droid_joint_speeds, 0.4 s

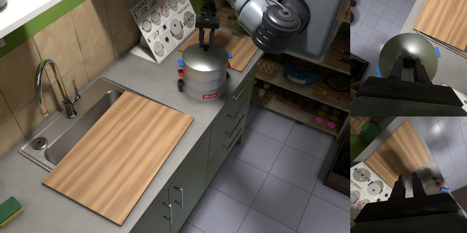R joints 111 62 -122 125 -74 1 84, 380 -315 282, 0 0 -100, -91 42 0, 22. L joints 104 -22 -128 76 -77 36 105, 379 -24 245, -20 41 -89, 95 30 -7, 30. Torso joints 665. Base. Camera -164 1062 1138, 36 -56 -74, -85 -53 -1

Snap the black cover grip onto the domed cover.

[0.00, 0.00, 0.00, 0.00, 0.00, 0.00, 0.00, 0.77, -0.04, 0.01, -0.01, 0.01, 0.02, -0.04, 0.02, 1.00, 0.000, 0.000, 0.000, 0.000]
